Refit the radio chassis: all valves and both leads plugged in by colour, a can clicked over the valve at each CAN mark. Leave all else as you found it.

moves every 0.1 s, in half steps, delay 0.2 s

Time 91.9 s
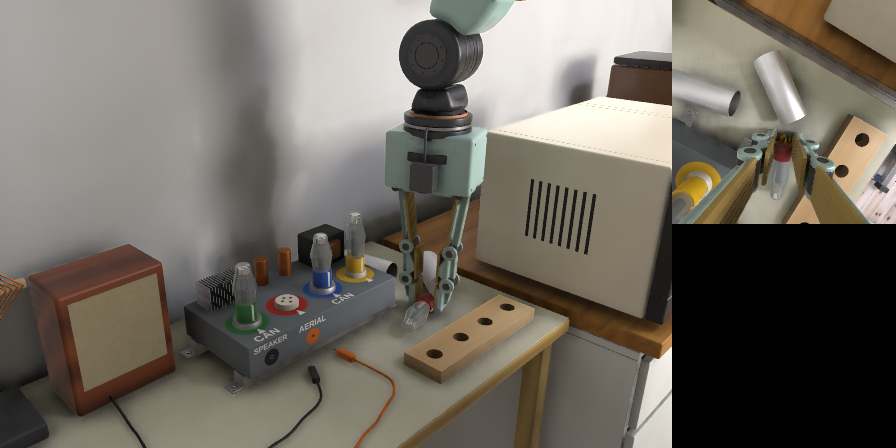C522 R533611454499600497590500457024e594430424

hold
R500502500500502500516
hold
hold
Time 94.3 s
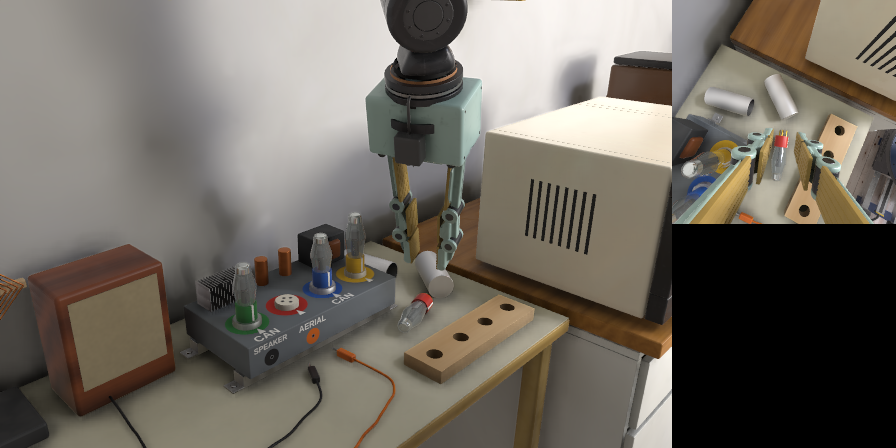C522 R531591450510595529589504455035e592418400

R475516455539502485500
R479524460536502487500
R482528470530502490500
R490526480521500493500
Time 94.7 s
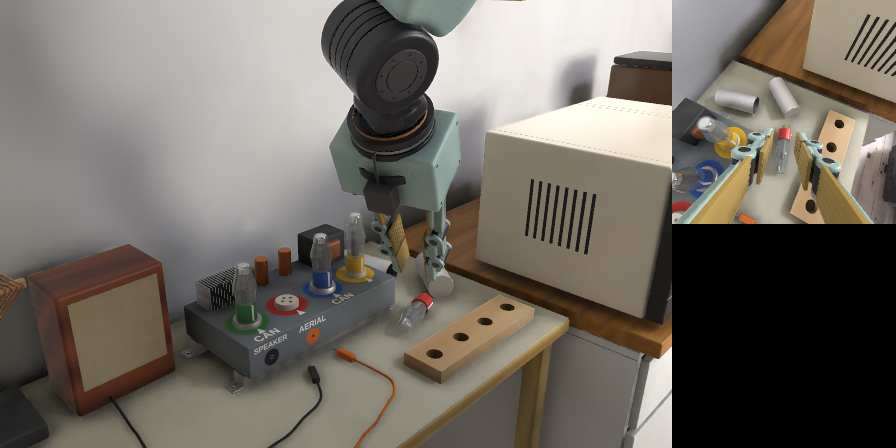C522 R526591441520583551589507455035e580428383

R494522489513500496500
hold
hold
hold
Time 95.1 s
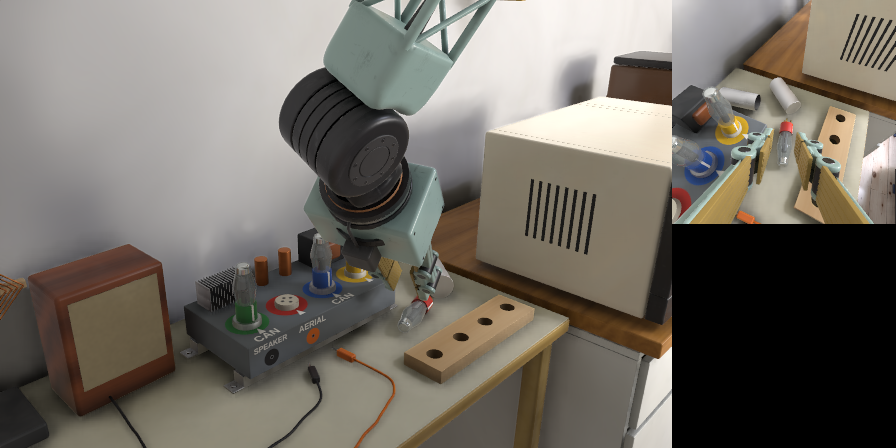C522 R523596436525573563589508455035e572440374

R500502500
hold
hold
R499516498
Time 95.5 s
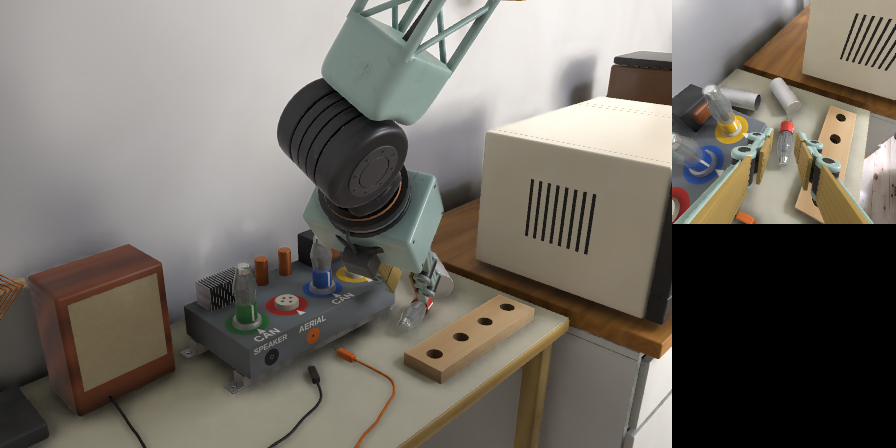C522 R523597436525573564589509455035e571440374

R499534498
R500552500
R502554499
R502542499
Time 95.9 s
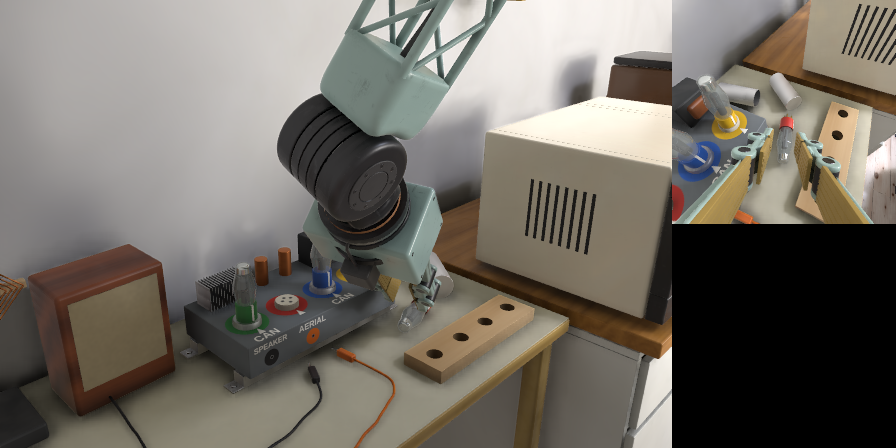C522 R523602436525573564589508455035e570443374

R499526498
R500510500
R500504500
hold
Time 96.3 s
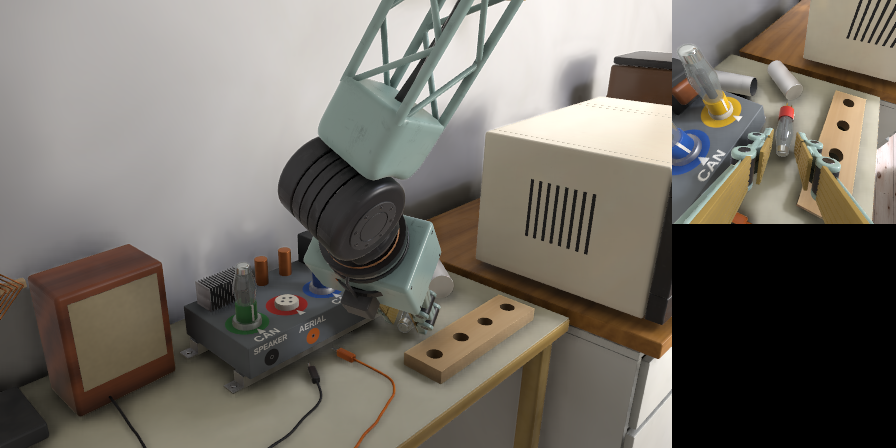C522 R523609436526572564589509455035e567449374

R500500500500500500477
hold
hold
hold
hold
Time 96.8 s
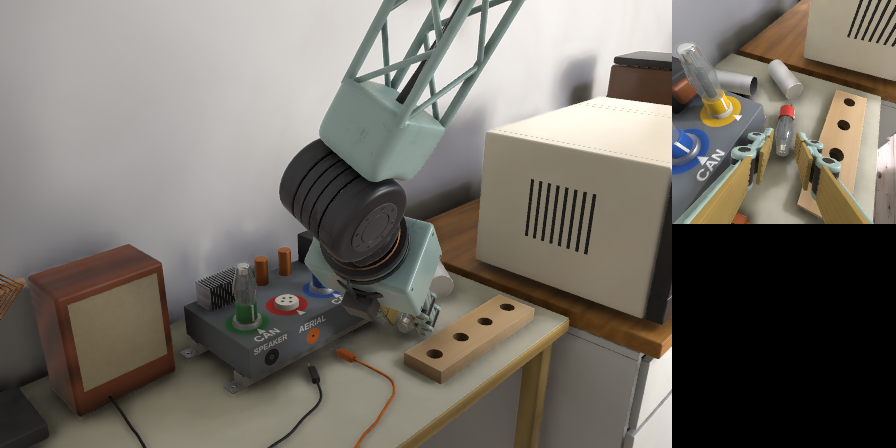C522 R523609436525572564589509455034e567450374

hold
hold
hold
R500488500
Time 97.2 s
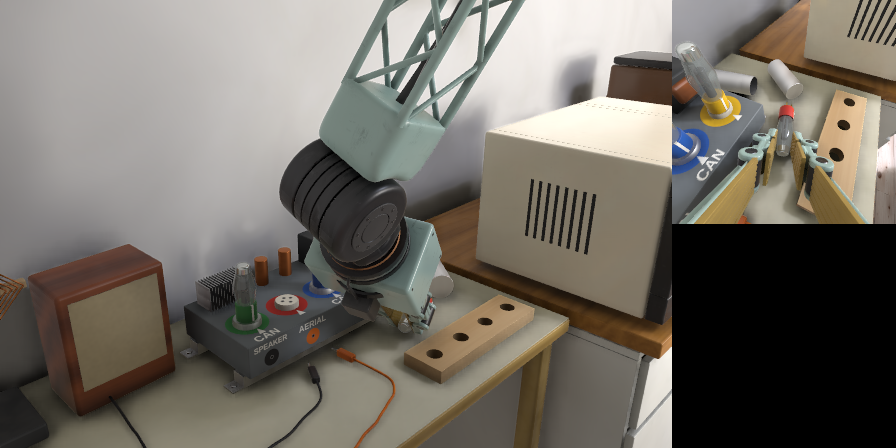C522 R523609436525573564589509455022e567450374

R499476498498500501500
R502458493493500504500
R504446486488502510500
R509440476481506514500
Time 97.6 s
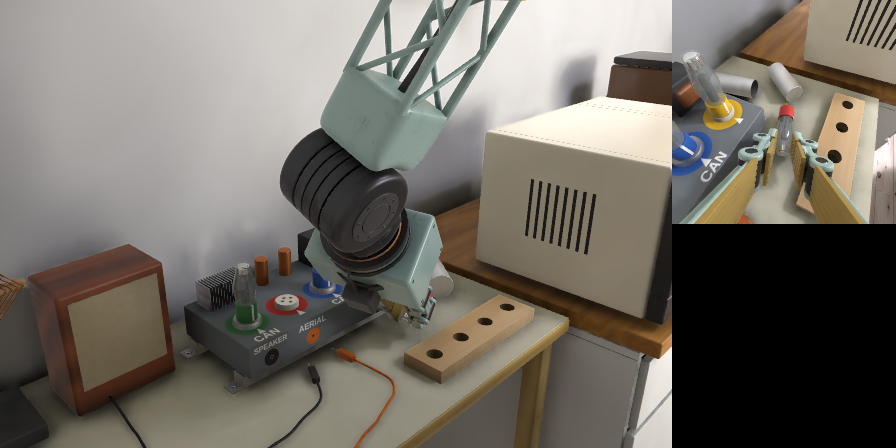C522 R523606436525573563589509455022e568448374

R511440469474510519500
R514442466469510520500
R514440464467510523500
R513442462466510524500
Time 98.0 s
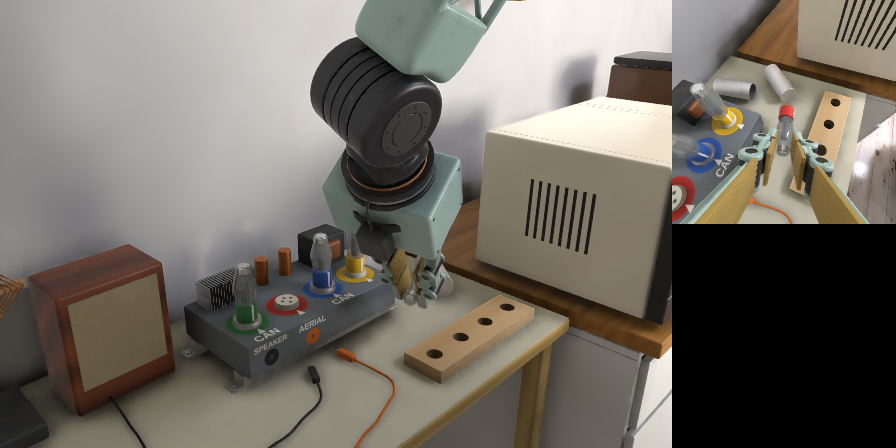C522 R525594431517583553586514451022e577431375

R514442464465512522500
R514444464465510522500
R507446464466510524500
R491456471466510524500
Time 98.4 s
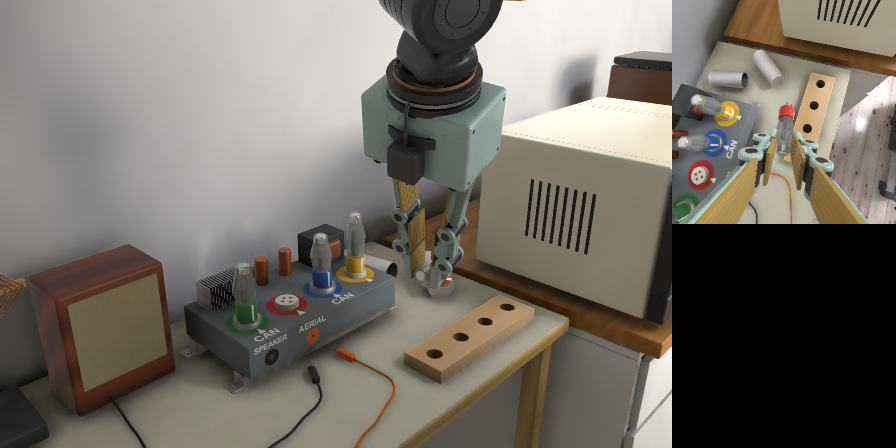C522 R528582423505594533580517442022e592411380

R472468479466510524500
R455486489467508521500
R447494498469508522500
R443500506471508522500
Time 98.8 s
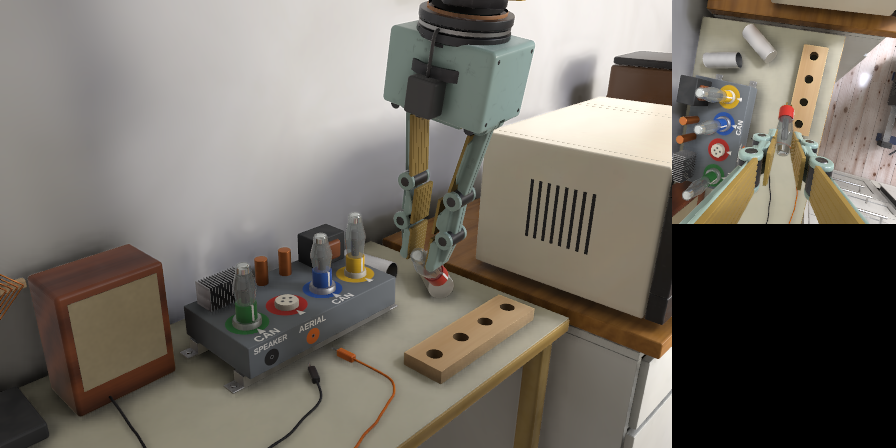C522 R525574417490599513573516433022e605399385

R445500513474506523500
R447500517476506522500
R448500523474506523500
R448500527474508523500
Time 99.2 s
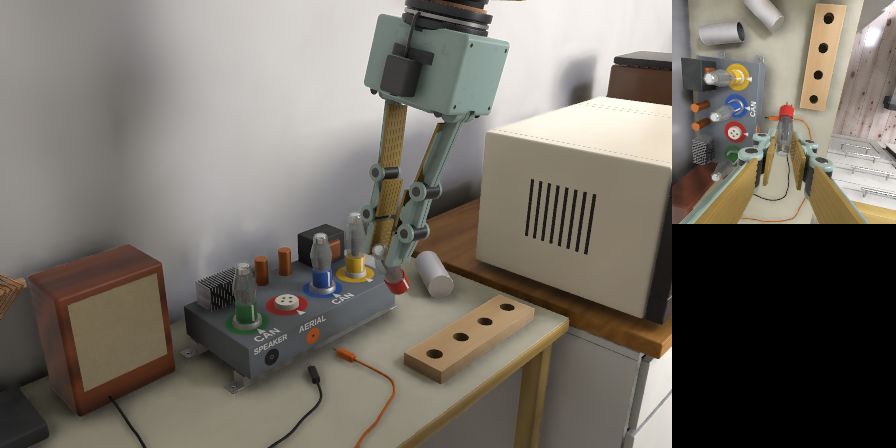C522 R514574418477597496567513427022e606401395

R445500532472508524500
R443500533471508526500
R439498538471508528500
R437500539469510529500
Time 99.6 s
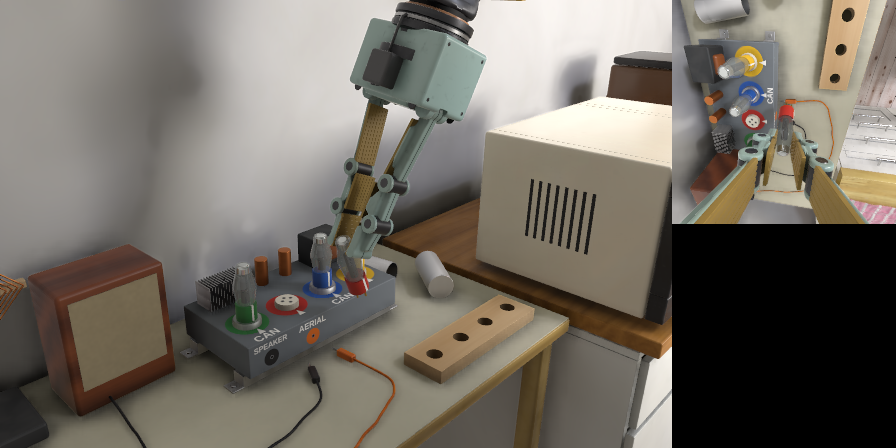C522 R504574424463591481561509422022e605406406

R438500536469510527500
R447506532472508526500
R460510525479506521500
R474512517488504516500
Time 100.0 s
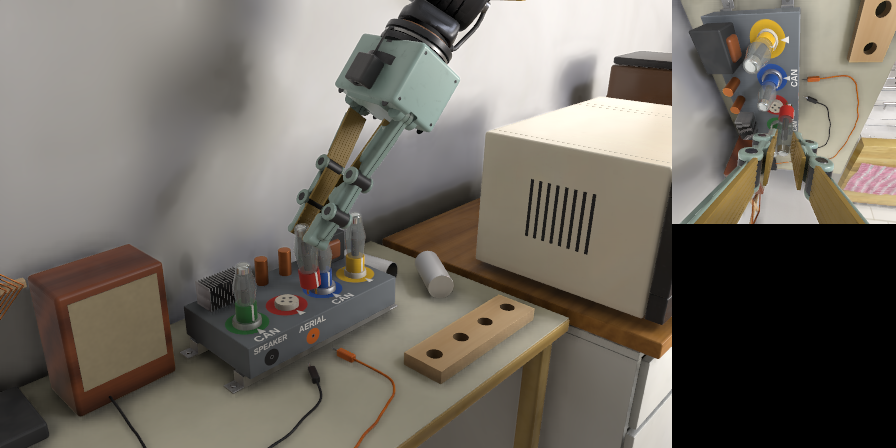C522 R492574431448579466556501417022e603416419

R486510509494504508500
hold
hold
hold
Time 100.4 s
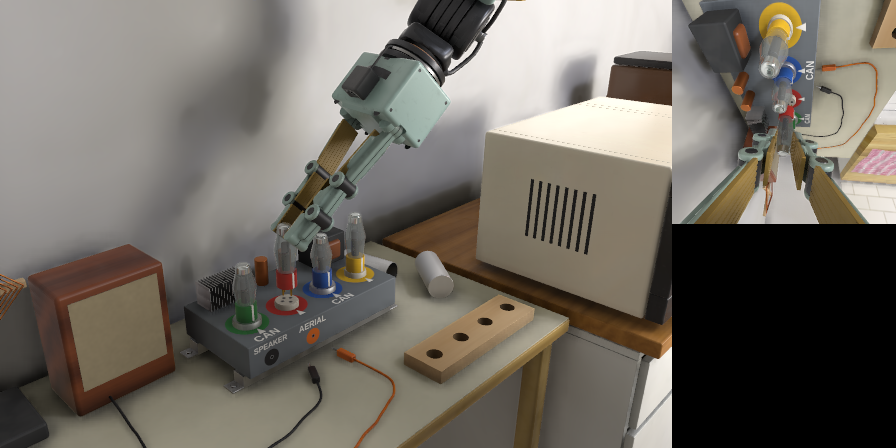C522 R488576434440571462553500416022e601424427

hold
R500506500498498501500
R500512500496498501500
R498516501
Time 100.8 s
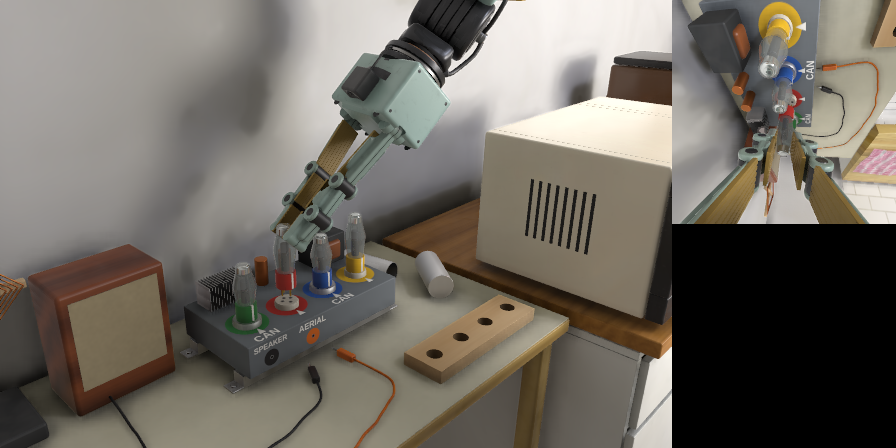C522 R487576434440571462553500415022e600424427

R500514500
R501512502
R500514500
R500512500
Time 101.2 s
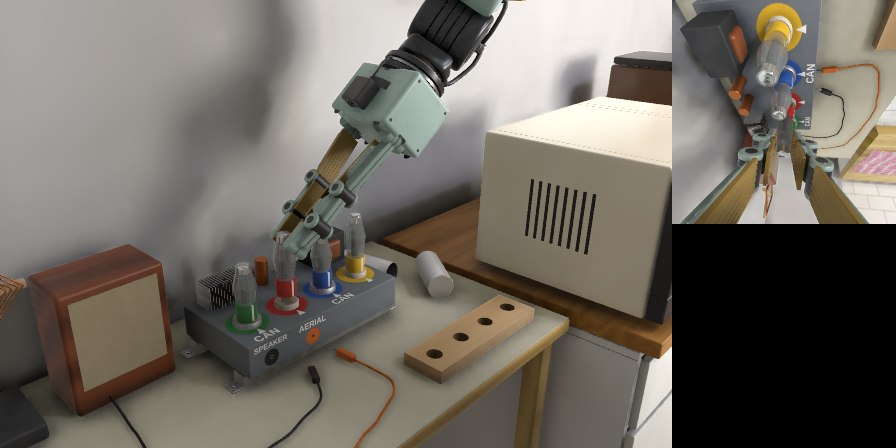C522 R487579434440570461554499416022e599426428

hold
hold
R500516500501500497500
R500524500503500495500
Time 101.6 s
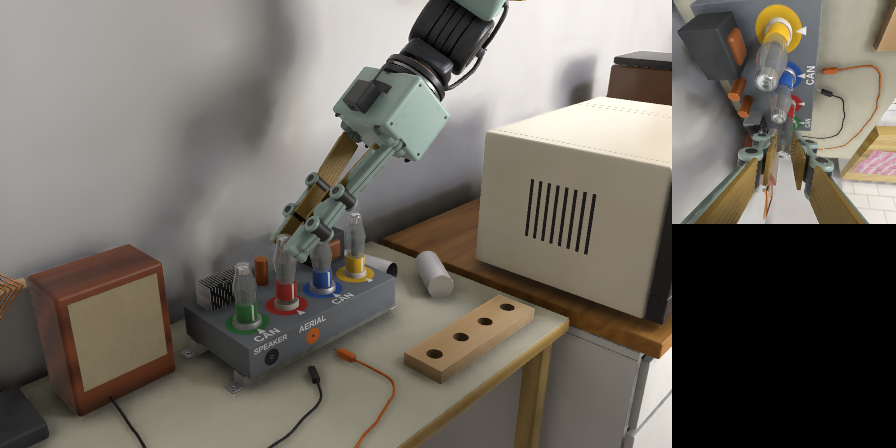C522 R487580434440569461554499416022e599427429

R500532500
R500538500504500492500
R500534500
hold
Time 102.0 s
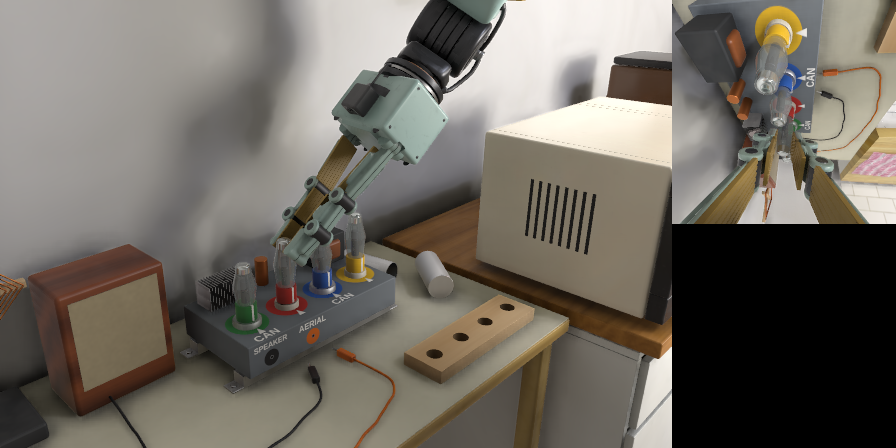C522 R487581434440570460554499416022e598428429

hold
R500524500503502495500
R500516500
R500508500501502497500
R500500500
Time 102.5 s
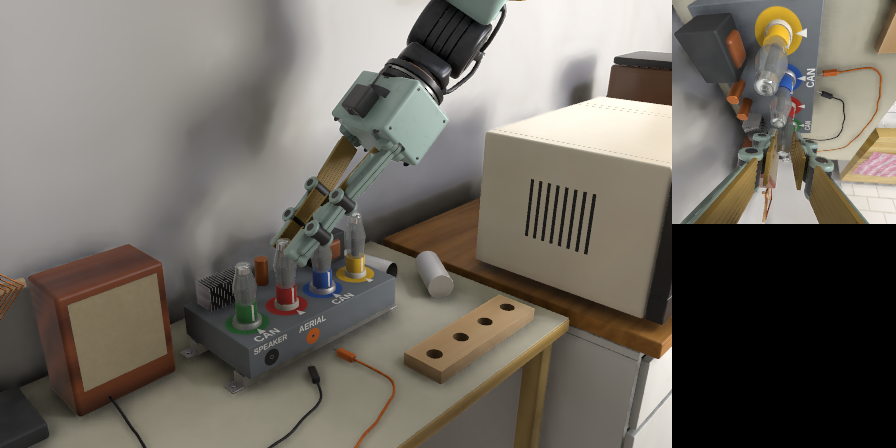C522 R487581434440570460554499416022e598428429

R500498500500500500500
R500498500500500500500
hold
hold
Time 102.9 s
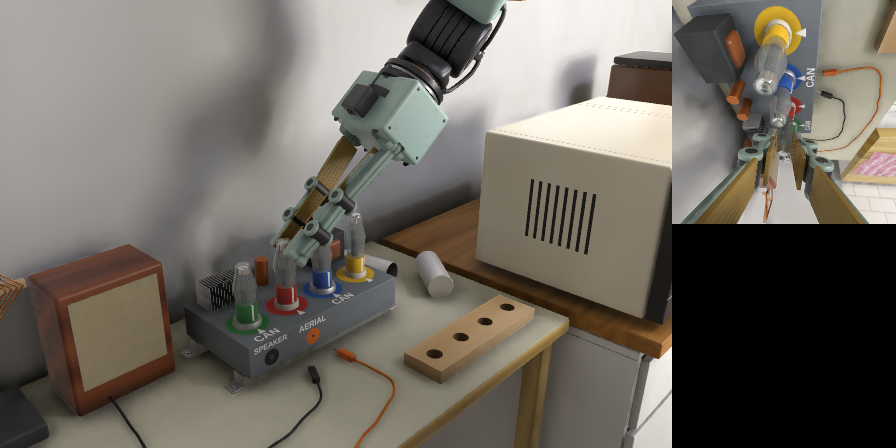C522 R487581434440570461554499416022e598428429

R502498499500500500516
hold
hold
hold
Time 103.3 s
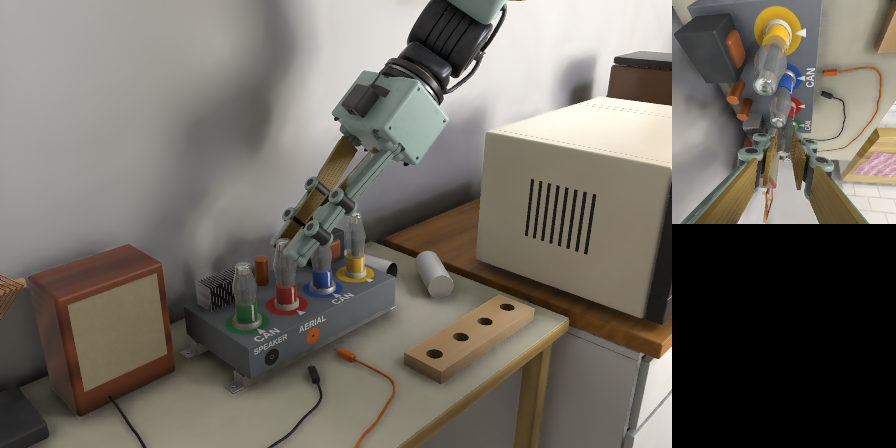C522 R487581434440570461554499416023e598428429

hold
hold
R506490506
R516476512
R529458518502498499500
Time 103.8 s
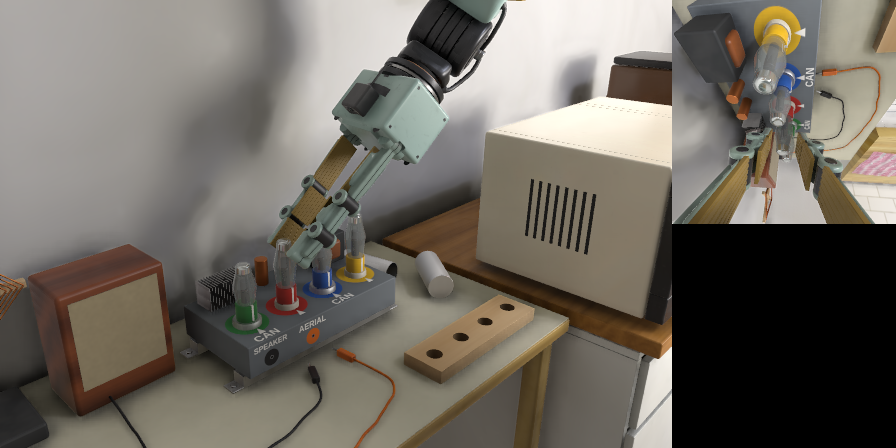C522 R487581434440570461554498416038e599428429

R535450516504496499500
R530454503508490498500
R520466485511482494500
R507484464517474493500
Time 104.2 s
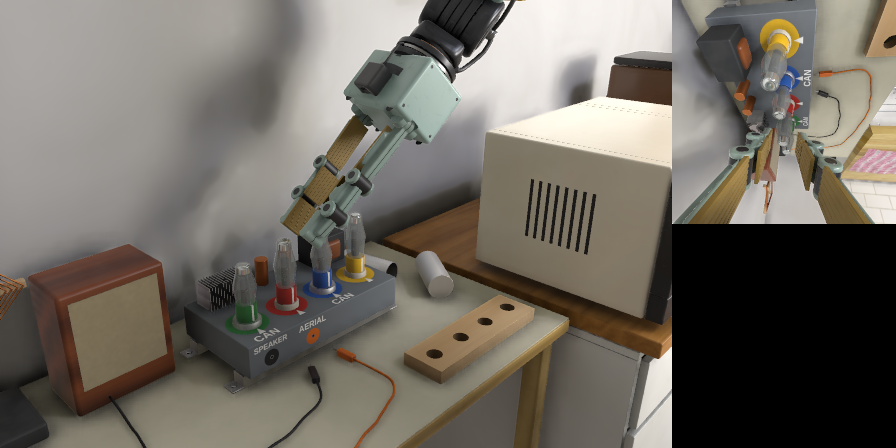C522 R493574437441570461555500416038e604421429

R498496453518468492500
R493500446520466491500
R494502447520468491500
R495500445522468491500
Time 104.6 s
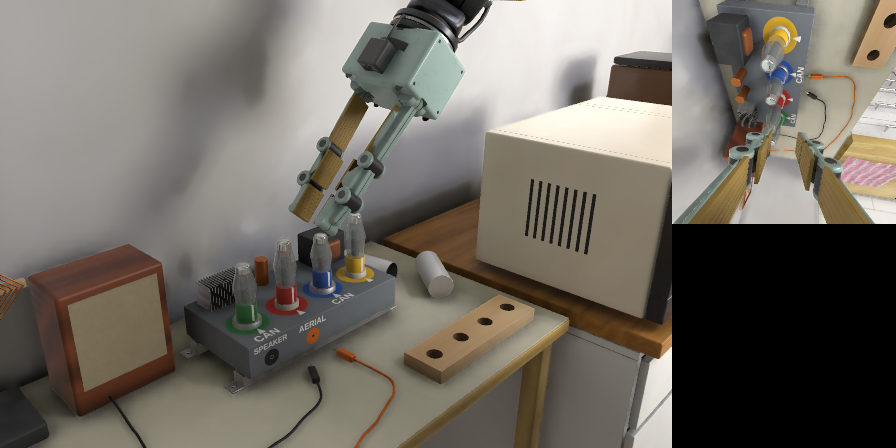C522 R495569431450576460568506427038e605416424

R496502447522468491500
R494504449521468493500
R496508453521468493488
R497518463520468491500
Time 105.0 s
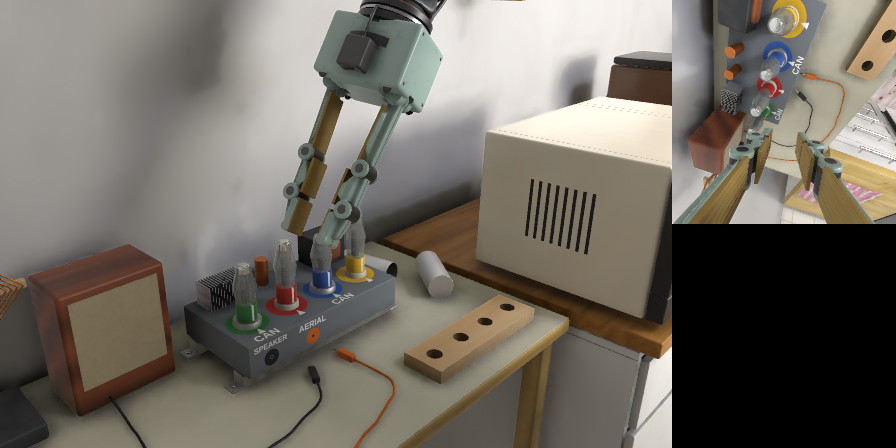C522 R494569420464585462583511445038e600415414

R498532473522468491500
R498544488521468493500
R500550494521468493500
R500554500521468493500
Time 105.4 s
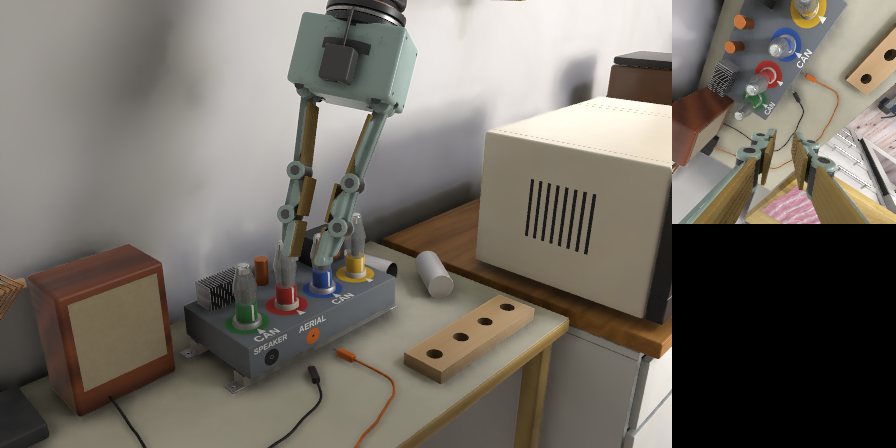C522 R493573413477592468594513468026e595417405

R501556497523468493500
R499552496523468493500
R501554497523468493500
R499554498523470493500
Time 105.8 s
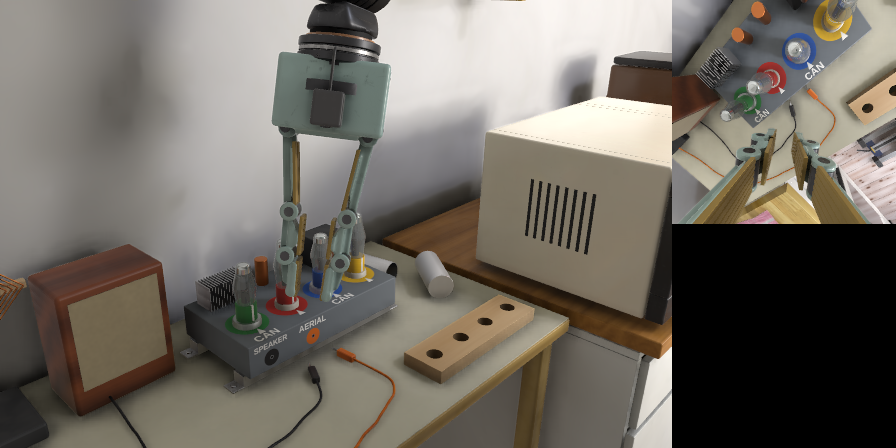C522 R493583412488597478599511493026e587424401

R501554497523470495500
R501550496522472495500
R501546497517476495500
R500536500513484496500
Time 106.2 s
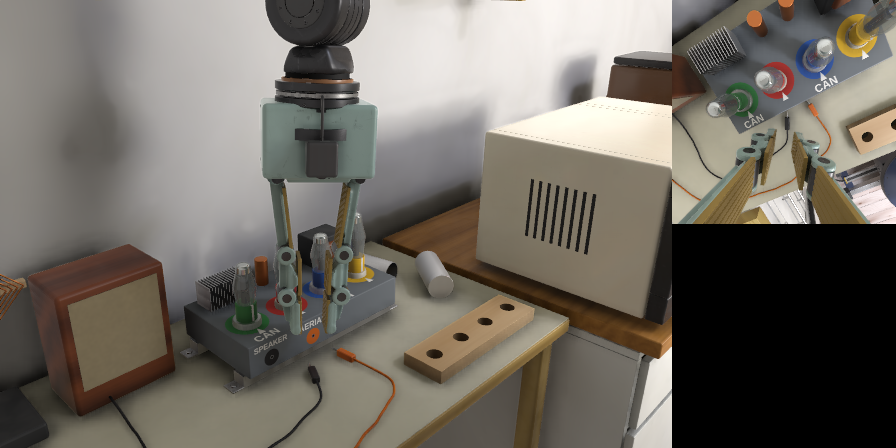C522 R493595411497599491598505517026e580432395

R500524500508492499500
R502512499
hold
R499500498
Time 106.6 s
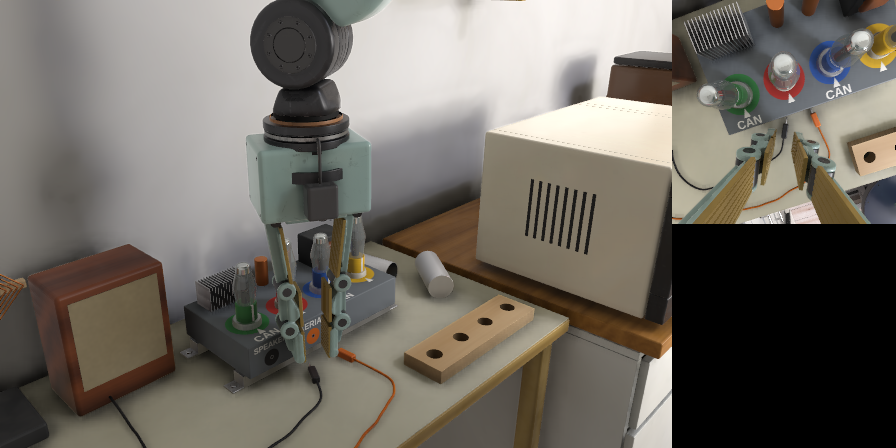C522 R493602411500600499596500530026e576437391

hold
hold
hold
R500512500
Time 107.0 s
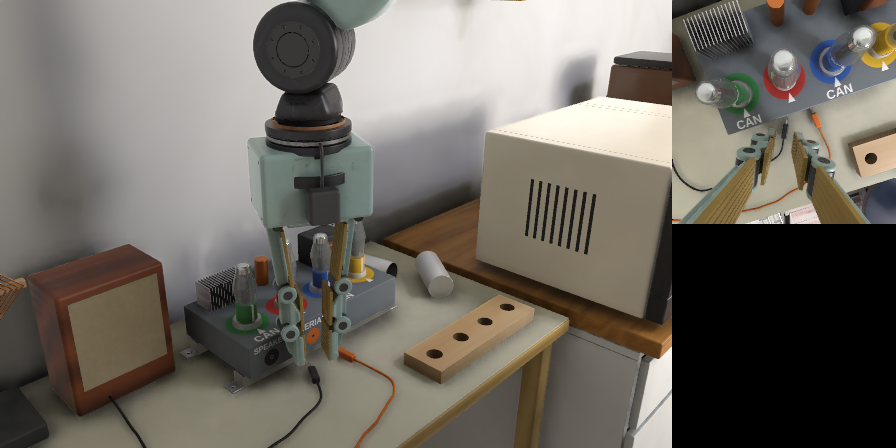C522 R493603411500600500596500530026e576437390

R500526500
R500538500
R500540500
R500530500
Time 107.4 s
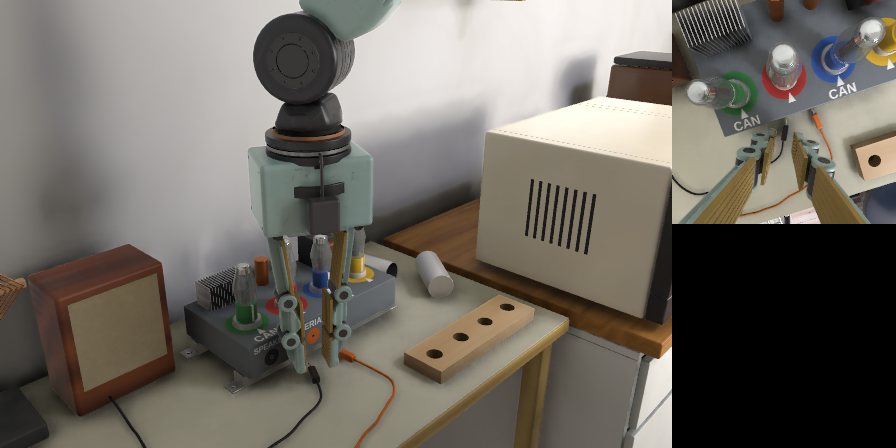C522 R493606411500600500596500529026e575438391

R500520500
R500506500
hold
hold
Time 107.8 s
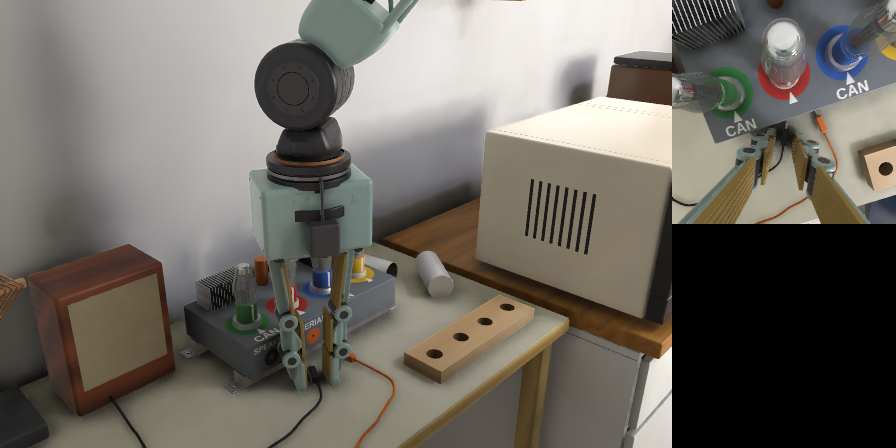C522 R493612411500600500596500529026e573443391

R500500500500500500474
hold
hold
hold
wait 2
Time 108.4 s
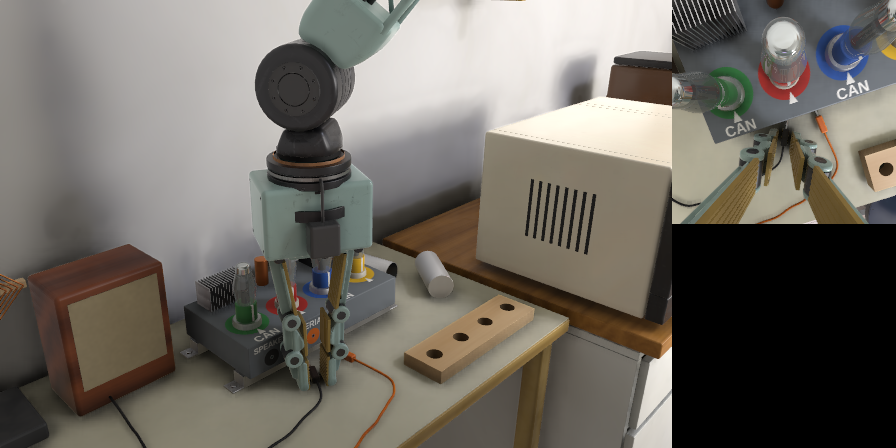C522 R493612411500600500596500529013e573443391

hold
hold
hold
hold
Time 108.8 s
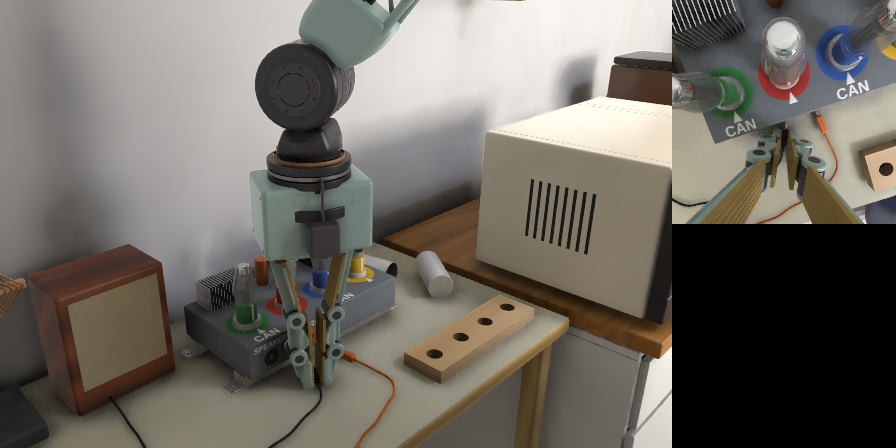C522 R493612411500600500596500529008e573443391

R500494500
R497486499500496500500
R496478493500488500500
R494478487500480500500
R492482482502472499500
R490486480502466499500
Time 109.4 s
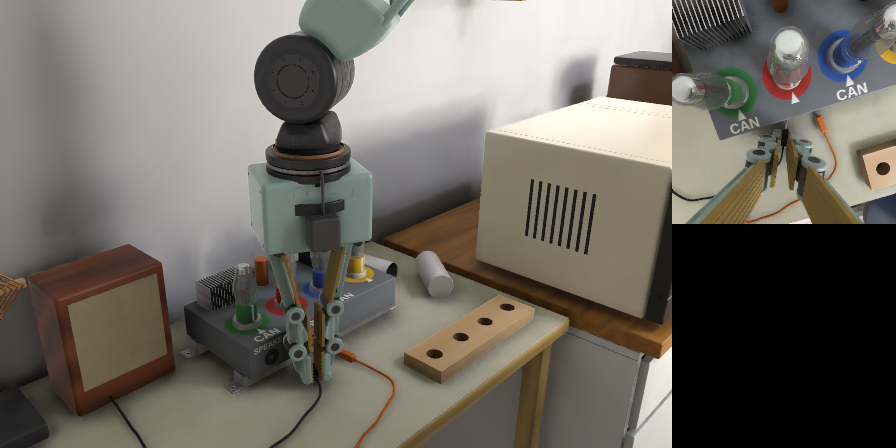C522 R493609410499600500594501533008e574441391

R489490478502464499500
R487490479500464500500
R486492483500470500500
R487494492500476500500
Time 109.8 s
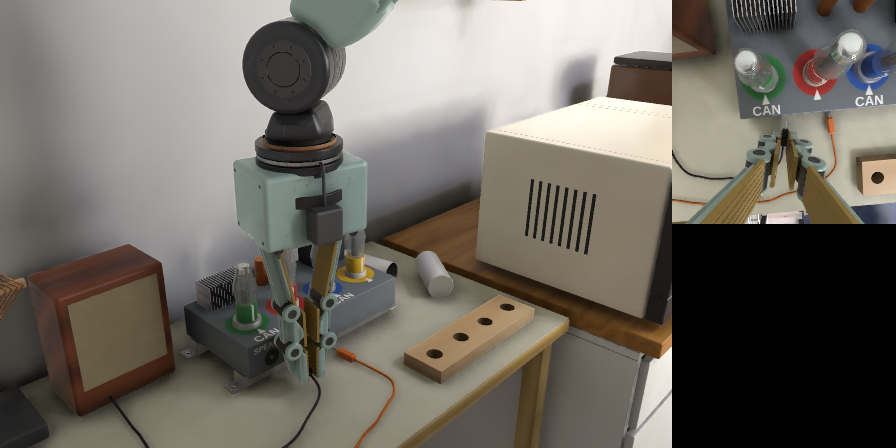C522 R491606406500600501584500554008e574440387

R487498500499484503500
R489498504499490503500
hold
hold
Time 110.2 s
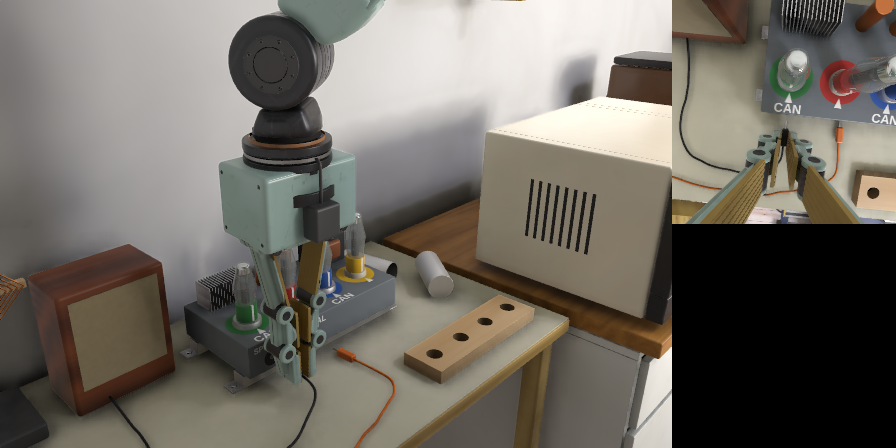C522 R488605404499600501573500568008e573440386

hold
R495500504
R490498507499502498500
R487500512
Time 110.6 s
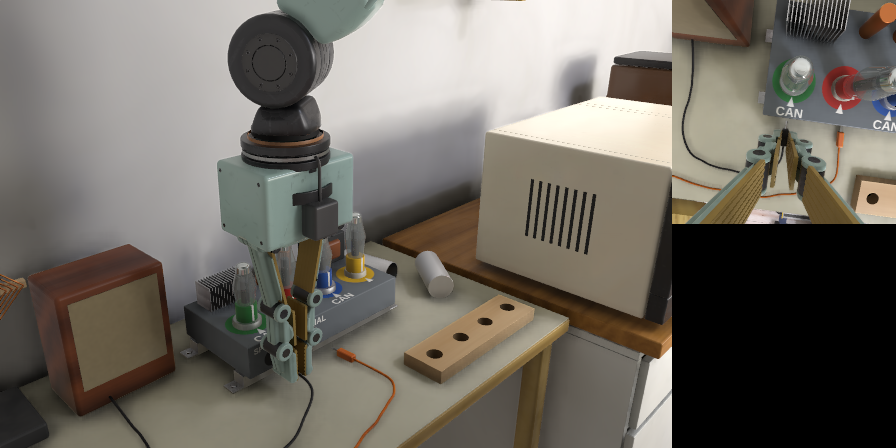C522 R487605405499600501572501569008e573440386

R487500512
hold
R493498504
hold
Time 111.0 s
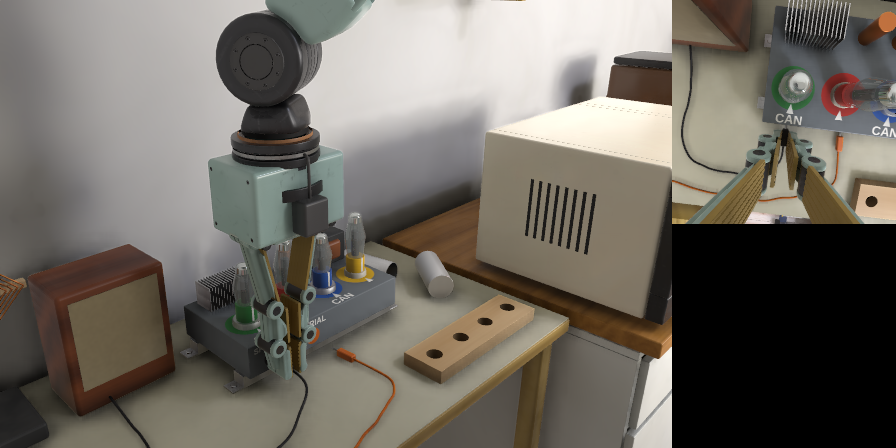C522 R485605406500600500573500569008e572443387

hold
R488498510503500503500
R482498516504500505500
R478498522504498507500
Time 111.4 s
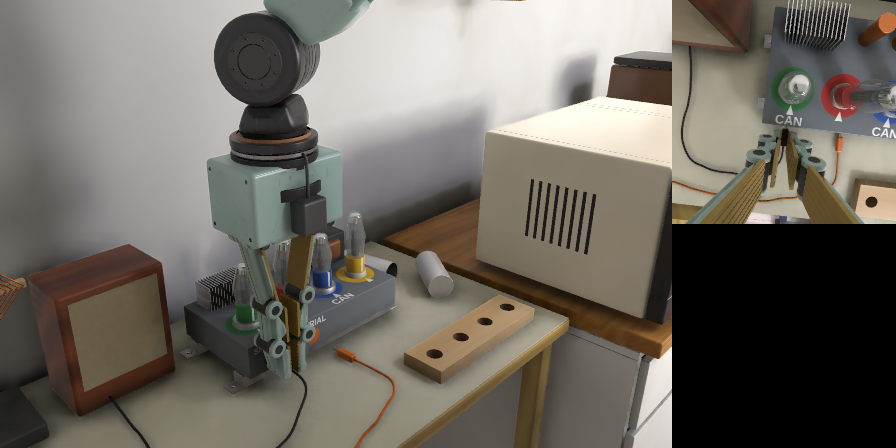C522 R485605407501600500573500569008e572443387

R474498525504498507500
hold
R475498521
R478498517505500509500
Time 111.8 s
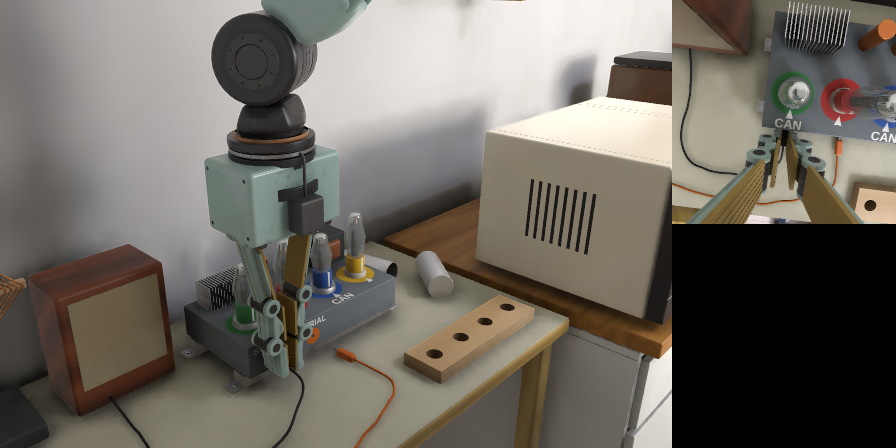C522 R484605408501600500572499569008e572444388

hold
hold
R490498507503500503500
R499498498501500502500
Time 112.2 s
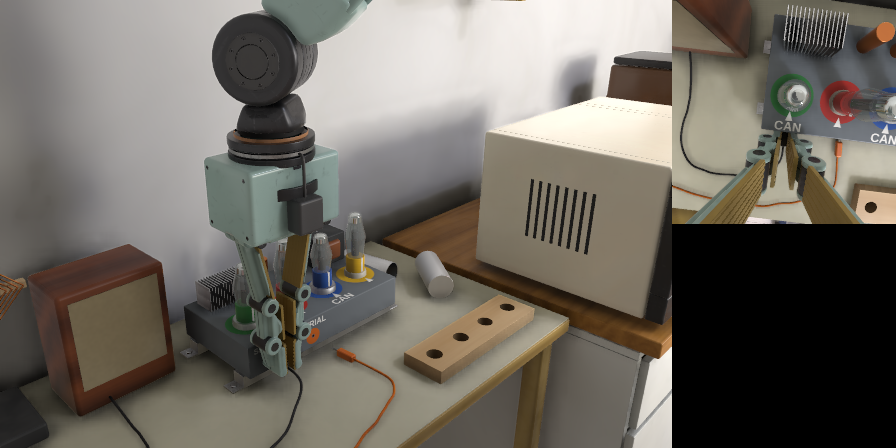C522 R484605408500600500572500569008e572444388

R503498497
hold
hold
R502498499501502497515
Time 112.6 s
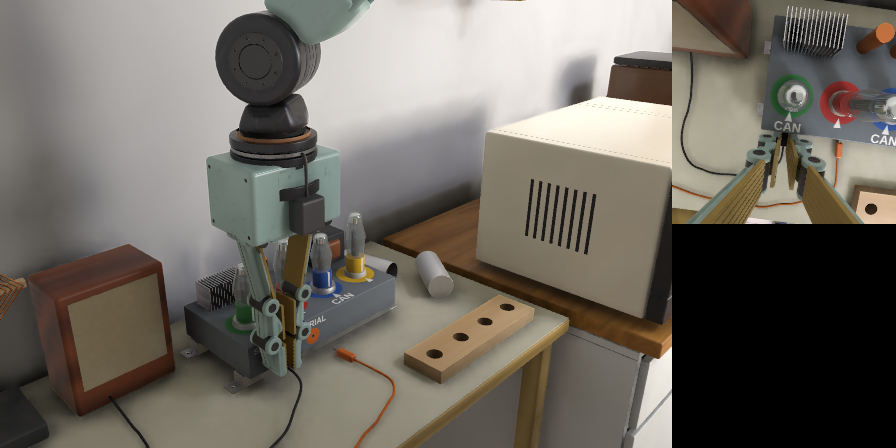C522 R484605408498600500572501569008e572443388

hold
R503498497500500500500
hold
hold
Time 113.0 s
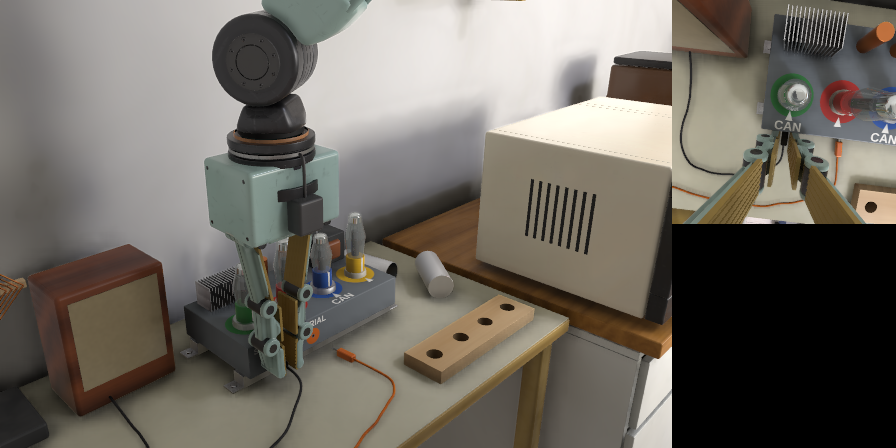C522 R484605408500600501573500569020e572444388

hold
hold
hold
R499498503
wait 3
